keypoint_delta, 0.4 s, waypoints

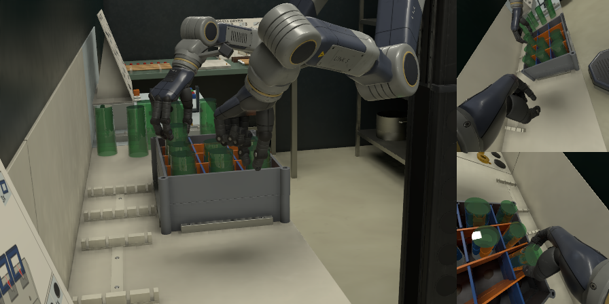R -126 319 1301, 2 100 0, -65 1 -76, 42, tips 15 16 124, 23 73 125, 6 73 125, -10 43 56, -22 42 51. L 28 284 945, 0 100 0, 57 0 -82, 5, tips 15 -32 124, 16 -61 125, 6 -43 74, -10 -40 66, -21 -39 60. Base. Camera 475, -1 27 96, 100 3 0

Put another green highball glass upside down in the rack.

R499523500490500489509500512t500510498i500494499m500494499r501500501l501499501 L500500500498500504503500497t500500500i499501500m500500500r500500500l500500500 B499500500
